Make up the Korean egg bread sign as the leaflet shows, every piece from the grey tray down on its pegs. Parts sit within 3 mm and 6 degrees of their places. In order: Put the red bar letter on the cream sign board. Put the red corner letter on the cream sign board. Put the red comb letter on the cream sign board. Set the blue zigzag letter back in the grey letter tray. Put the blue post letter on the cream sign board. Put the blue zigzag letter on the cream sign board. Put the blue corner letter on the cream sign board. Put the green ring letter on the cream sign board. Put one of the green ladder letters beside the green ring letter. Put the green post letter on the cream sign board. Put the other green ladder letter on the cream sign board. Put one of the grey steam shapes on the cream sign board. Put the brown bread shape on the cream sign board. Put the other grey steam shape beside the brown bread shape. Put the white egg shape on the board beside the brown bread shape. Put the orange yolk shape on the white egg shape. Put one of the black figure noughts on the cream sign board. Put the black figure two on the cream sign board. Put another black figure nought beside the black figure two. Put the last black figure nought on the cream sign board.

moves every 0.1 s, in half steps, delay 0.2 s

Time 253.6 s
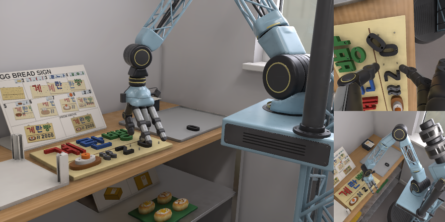C515 R478604570500600500558500419056t500460676i530624658m500539678r470624658e551447594

R524502578500532500500
R520504565500526500500
R514510544500518500500
R507514525500510500500
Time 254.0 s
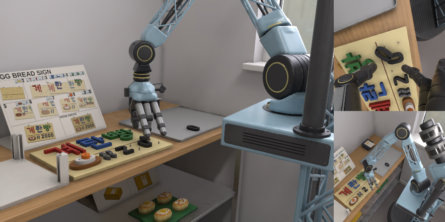C515 R482603583500600500542500409066t500454676i530624658m500544678r470624658e557446596

R502510511
hold
hold
hold
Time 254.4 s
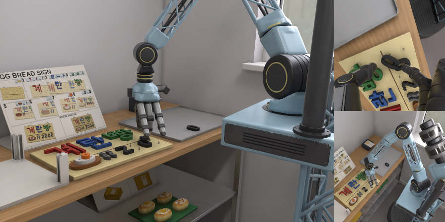C515 R483605588500600499536500407066t500454676i530624658m500544678r470624658e557447598

R503502499497500501500
R503502499491500503500
R503506502484500506500
R504506505478500507500
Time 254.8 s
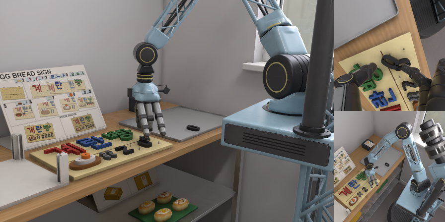C515 R483605587499600497537498407066t500454676i530624658m500544678r470624658e558448599

R505510503475500507500
R505512503474500509500
R503520502478500507500
R502524501487500505500
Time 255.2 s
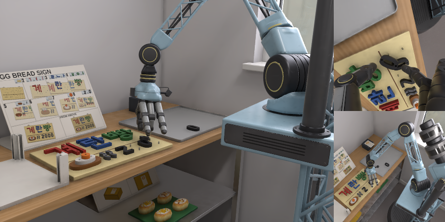C515 R484607588494598482537485408066t500454676i530624658m500544678r470624658e566455612

R500526500
R501522498
hold
hold
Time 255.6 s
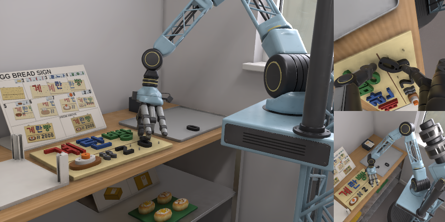C515 R484612588492597476537481409066t500454675i530624658m500544678r470624658e568460618

R500504500
hold
Rt500498501
Rt500503501m500497500
Rt500504500m500495500
R501504498t500505500
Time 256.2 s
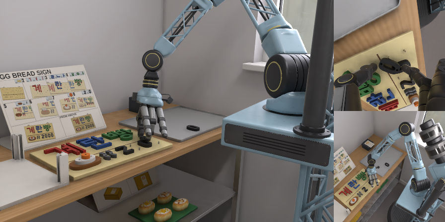C515 R484612588492597477538482409065t500455675i530624658m500543678r470624658e568460618

Rt500505500m500495500
Rm500496500
Rt500501500m500498500
Rt500503500i500498502m500495499r500498502
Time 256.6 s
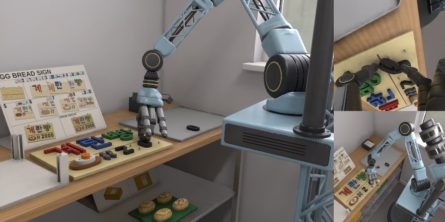C515 R484612588492597477537482409056t500459676i530624658m500538678r470624658e568460618

Ri500495504r500495504
Rt500504500i500494505m500495499r500494505
Ri500495504r500495504
Ri500494504r500494504
Ri500495504
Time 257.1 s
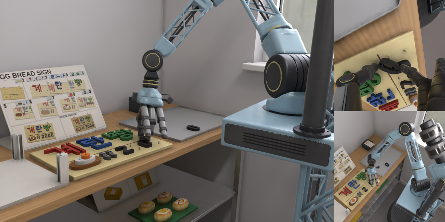C515 R484612588492597477537482409055t500459676i530619662m500537678r470619662e568460618

Ri500495504r500495503
R501502498i500495503r500494504
R501500498i500499501
hold
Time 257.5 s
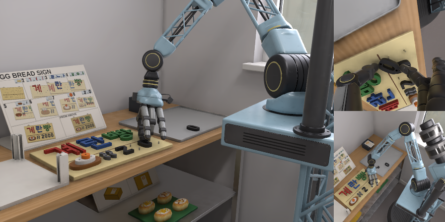C515 R484612588492597477537482409055t500459676i530613667m500537678r470612667e568460618

Ri500499500
Ri500502498
R499500497498500499500
Ri500498501m500495500
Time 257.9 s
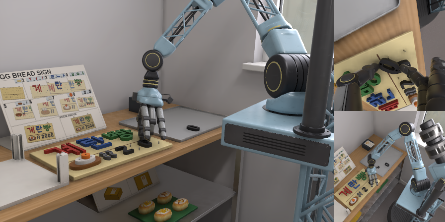C515 R484612588492597477537481409055t500459676i530611668m500537678r470608669e568460618

R500498500
R500496500
R500494500
R500492500t500505499i500498501m500495499
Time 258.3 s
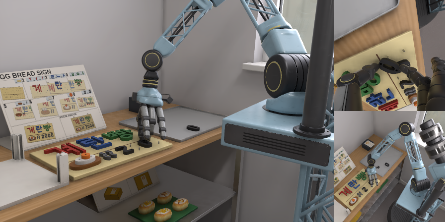C515 R484611588492597476537481409054t500460676i530610668m500537678r470608669e568460618

R500482500
R500468500m500495499
R497462491503490502500t500499501i500517488m500503501r500515489
R489470473508470503500
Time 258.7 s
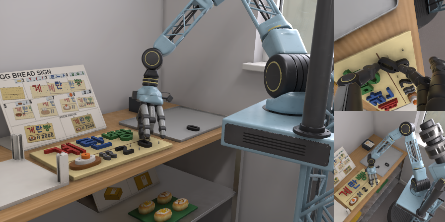C515 R484609588492597476537481409046t500463675i530608669m500532677r470608669e570458617

R485484465510464502500r500514489
R488494475508476503500
hold
hold
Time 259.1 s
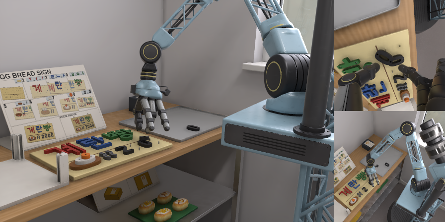C515 R482603583494598480553486416050t500462676i530624658m500535678r470623659e568455613

hold
hold
R500490500t500498500m500502500
R500484500t500495500m500506500
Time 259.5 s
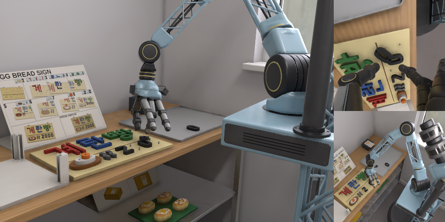C515 R482603583494598481554487417050t500462676i530624657m500536678r470625657e568455613

R500480500t500491500m500509500
R500484500t500489500m500511500
R500490500
R500496500
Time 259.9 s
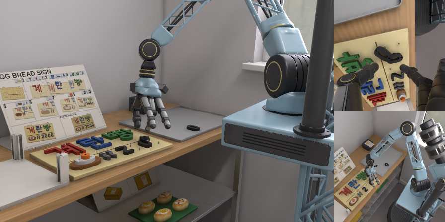C515 R482600583494598481554487417062t500457676i530624657m500542678r470625657e570454612

hold
hold
hold
hold
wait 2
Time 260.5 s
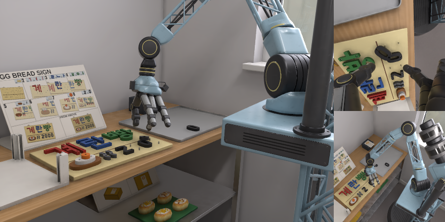C515 R482600583494598480554487417075t500450676i530624657m500548678r470625657e570454612

R502500501500510500500t500503500m500496500
R502502501498522499500t500507500m500493500
R502502501497536498500t500510500m500490500
R501502503497548498500t500512500m500489500
R502502504498560496500t500502499m500497499r500500501
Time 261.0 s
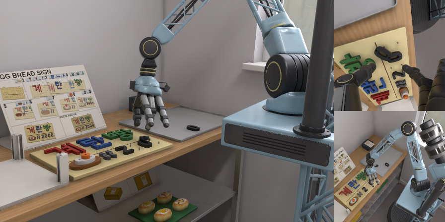C515 R482600583492598480542485411064t500455676i530624657m500542678r470625657e570452610

R502502504496568495500t500504499i500497503m500494499r500494505
R503504502497570493500t500502500i500500499m500498500r500499500
R504504505497570493500t500505500i500501499m500496500
R503502502497570493500t500500501m500499500r500506495
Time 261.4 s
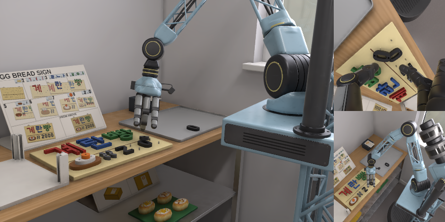C515 R483601584487598483498482402051t500461676i530623659m500535678r470619662e567446602

R502502504498572492500t500503499i500498502m500494499r500504496
R502504504500572490500t500501500i500500501m500499500r500505495
R500502503500570490500t500502500m500498500
R502502501500570490500t500504500i500497503m500496500r500497502
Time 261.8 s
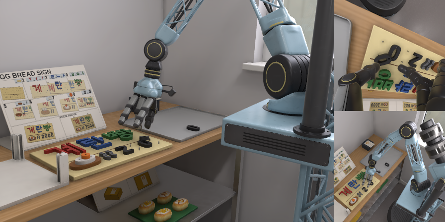C515 R483602585486598488450483415045t500463676i530623658m500531677r470622659e562440590

R502502504501570488500t500501500i500500499m500501500r500502499
R500504503502570487500i500501499
R499502502502570487500
R501502503502568487500
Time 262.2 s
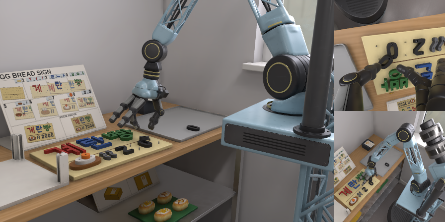C515 R484602585489599494414488450043t500465676i530623658m500531678r470625657e554437579

R501502503504562488500
R499504502502552490500
R499504502503542492500
R501506503502530494500
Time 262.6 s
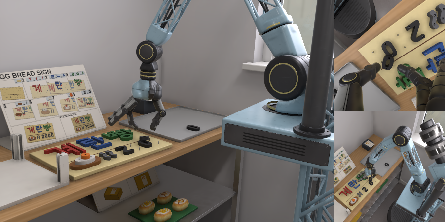C515 R484603586496600499400496492044t500465676i530625657m500532678r470624658e547437570

R502508501502518494500
R500506500501508496500
R500502500
hold
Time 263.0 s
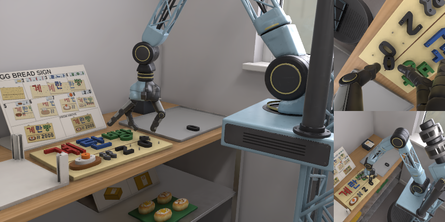C515 R484604586500600500400500507044t500465676i530625657m500533678r470624658e543438568

hold
hold
R500504500494500501500
R502506501490500500500
R501510506484502501500
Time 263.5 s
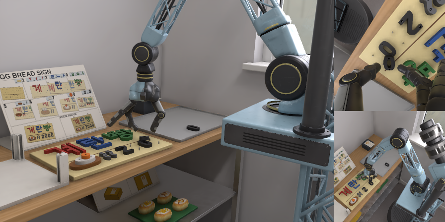C515 R484604586500600500400500507044t500465676i530625657m500533678r470624658e544438568

R501516506482500502500
R502526504484500501500
R503534502
R500530500
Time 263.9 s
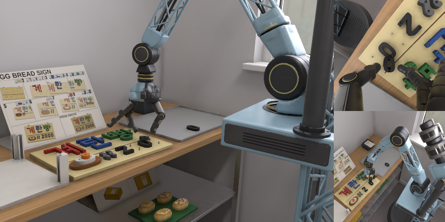C515 R484607587499599490400500507044t500465676i530625657m500533678r470624658e545441578

R498522499
R500510500
hold
hold
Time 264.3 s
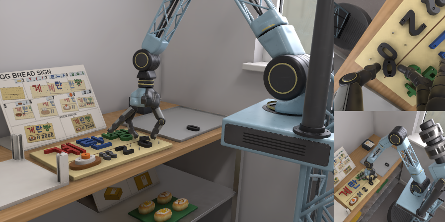C515 R484612587499599487400500507044t500465676i530625657m500533678r470624658e542444581

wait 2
Rt500503500m500497500
R500500500t500505500m500496500
hold
Rt500505500m500496500
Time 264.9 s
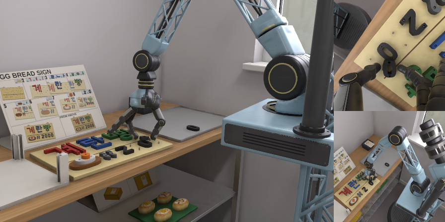C515 R484612587499599488400500507042t500466676i530625657m500531678r470624658e542444581

Rt500505500m500496500
Rt500501500m500496500
Rt500502499i500498501m500497499r500499500
Rt500502499i500495504m500495499r500497503
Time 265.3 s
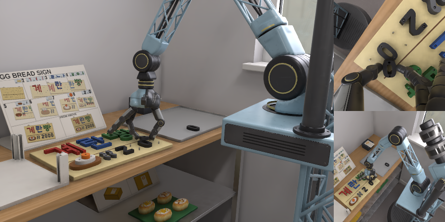C515 R484612587499599488400500507035t500470676i530625657m500528678r470624658e542444581

Rt500504499i500493506m500495499r500495504
Ri500493506r500496503
Ri500492506
Ri500493505r500494504
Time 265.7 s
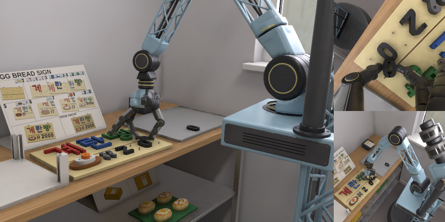C515 R484612587499599488400500507034t500470676i530619661m500528678r470619662e542444581

Ri500494504r500494504
R500498500i500495503r500494504
Rr500495503
R500498500
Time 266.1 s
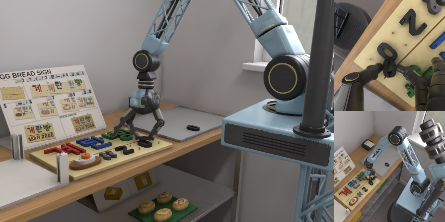C515 R484612587499599488400500507034t500471676i530611667m500528678r470613666e542444581

R500498500
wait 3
R500498500
R500494500
R500492500
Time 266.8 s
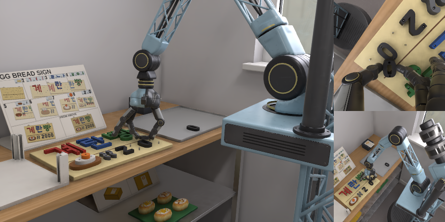C515 R484612587499599488400500507034t500471676i530608669m500528678r470609669e542444581

R500490500
R500484500
R502470501
R501456498504500501500
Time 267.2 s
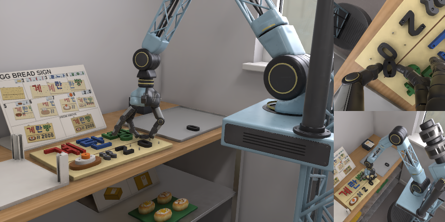C515 R484610587499599488400500507034t500471676i530608669m500528678r470609669e544443580

R501448498513502499500
R501452496518500498500
R501462496517500500500
R501476498513500499500
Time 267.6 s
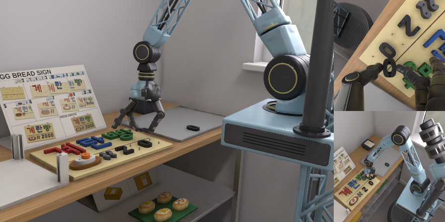C515 R484602587499600493400500508034t500471676i530608669m500528678r470609669e548436571

R500488500
hold
hold
hold
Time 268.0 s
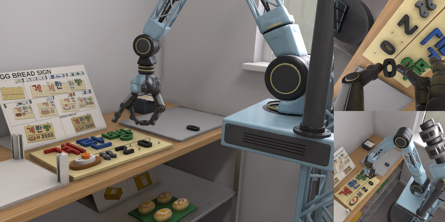C515 R484597586499600500400499508034t500471676i530608669m500528678r470609669e549434565

R511502515500496500500
R527506535500494500500
R545508561500490500500m500494498r500499501
R557510579500488500500
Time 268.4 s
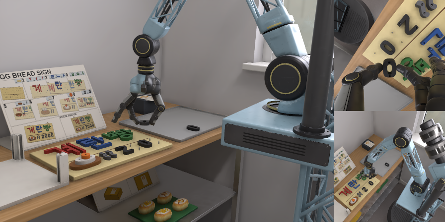C515 R485598588500600500400500506034t500471676i530608669m500528678r470609669e550434567

R569512594500484500500
R577516607500484500500
R578524605501484498500
R570534595501484498500
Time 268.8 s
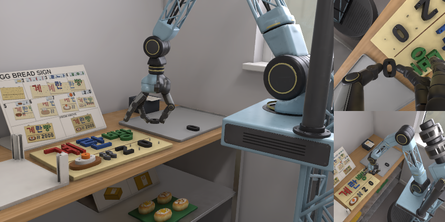C515 R497600604499600500400499497033t500471676i530608669m500527678r470608670e556435577

R553548571501488498500
R536556550501492498500
R517552524
R506540509
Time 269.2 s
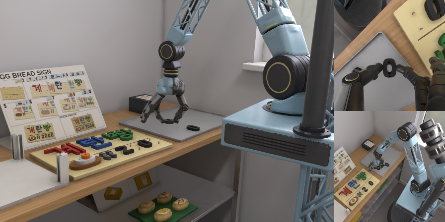C515 R510608621500600500401500487033t500471676i530608669m500527678r470608670e559440589

R502524501502500501500
R500516500
R500512500
R500512500
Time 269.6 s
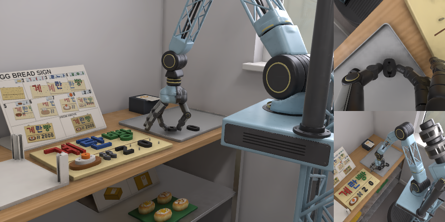C515 R511615624500600500401500486033t500471676i530608669m500527678r470608670e556444593

R500510500
hold
hold
R500500500
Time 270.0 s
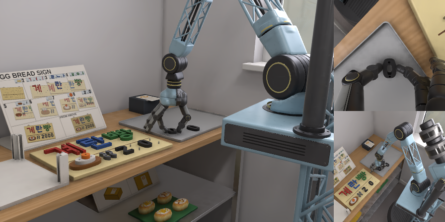C515 R512617624500600500401500486033t500471676i530608669m500527678r470608670e555445593

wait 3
Rt500502500m500497499
Rt500501500m500499500
Rt500499500m500501500
hold
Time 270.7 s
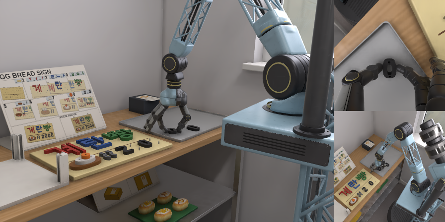C515 R512617624500600500401500486034t500471676i530608669m500528678r470608670e555445593

Rt500498500m500501500
Rt500498500m500501500
Rt500495500m500504500
Rt500490500i500507495m500509500r500508495
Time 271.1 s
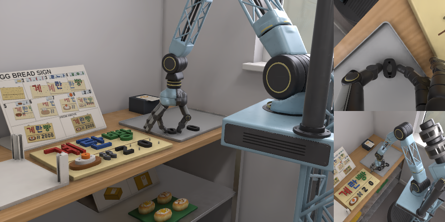C515 R511617624500600500401500486037t500470676i530608669m500529678r470608670e555445593

Rt500489500i500512492m500508500r500512492
Rt500490500i500512492m500507500r500513490
Rt500496500i500509493r500509493
Rt500501500i500505496m500503500r500505496
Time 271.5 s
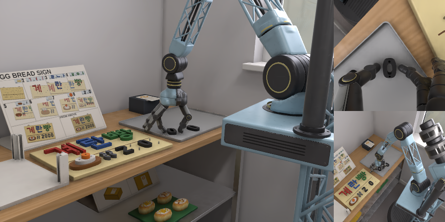C515 R512617624500600500401500486053t500461676i530617663m500537678r470617664e555445593

R500494500
R500482500i500503497
R498466499m500499500r500502498
R500454500m500498500
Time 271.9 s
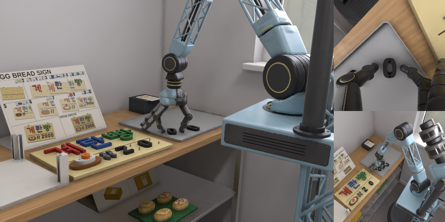C515 R511616624500600500401500486057t500459676i530623658m500540678r470623659e556444593

R500450500
R500458500
R500472500
R500486500
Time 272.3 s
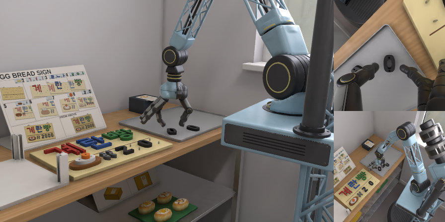C515 R511608624500600500401500486055t500460676i530624657m500538678r470624657e561439588

hold
hold
hold
R500502500500490500500t500497500m500503500
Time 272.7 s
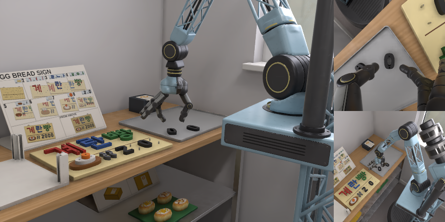C515 R511605624500600500401500486055t500460676i530625657m500538678r470624657e562438587

R500502500500478500500t500494500m500506500
R501502503500464500500
R501504503500454500500
R501504503500444500500
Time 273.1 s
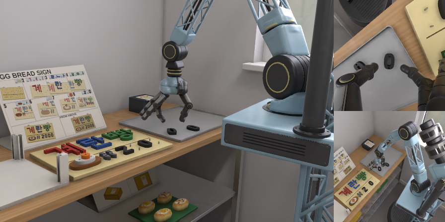C515 R511605624500600500404500473063t500456676i530625657m500542678r470624657e563439588

R499506502500436500500
R498506503500432500500
R498506503500430500500
R498506503500430500500
